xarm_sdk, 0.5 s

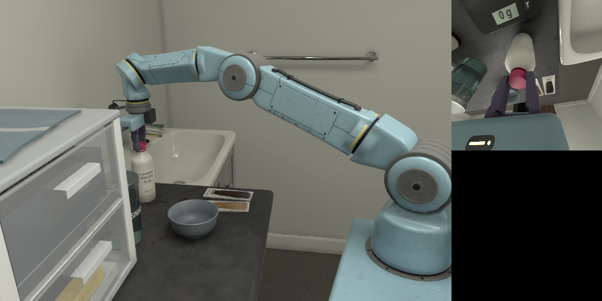R 758 -91 171, 0 1 -100, 15 -99 -1, 27. Base. Camera 106 754 541, 39 -85 -36, -91 -42 -2
arm.set_servo_cartesian([757.9, -90.6, 171.0, -179.7, 0.1, 8.8])
arm.set_gripper_position(322)
base.move(0.0, 0.0, 0.0)

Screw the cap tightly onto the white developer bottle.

arm.set_servo_cartesian([756.5, -92.0, 163.9, -180.1, 0.4, 4.9])
arm.set_gripper_position(0)
base.move(0.0, 0.1, 0.0)
